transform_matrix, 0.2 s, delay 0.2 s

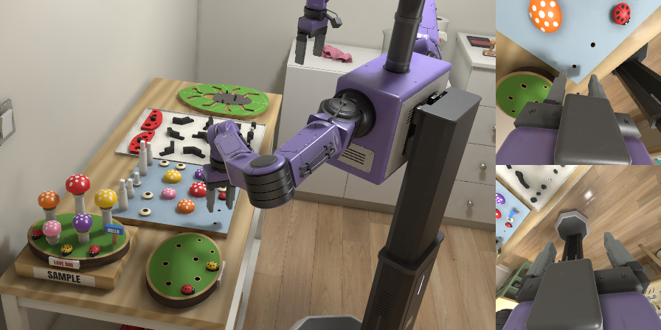R 396 -150 359, 0 0 -100, 0 -100 0, 94. L 318 348 81, 0 0 -100, -51 -86 -1, 44. Camera -463 1342 983, 49 -70 -52, -79 -61 8
right matrix: 1.000 -0.001 0.001 0.396 -0.001 -1.000 -0.001 -0.150 0.001 0.001 -1.000 0.359; gripper: 0.094
left matrix: 0.858 -0.513 0.004 0.318 -0.513 -0.858 0.004 0.348 0.002 -0.005 -1.000 0.081; gripper: 0.044

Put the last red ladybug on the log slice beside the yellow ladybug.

right matrix: 1.000 -0.001 0.000 0.397 -0.001 -1.000 0.000 -0.150 0.000 0.000 -1.000 0.358
left matrix: 0.620 -0.785 -0.001 0.359 -0.785 -0.620 0.003 0.285 -0.003 -0.001 -1.000 0.074; gripper: 0.047
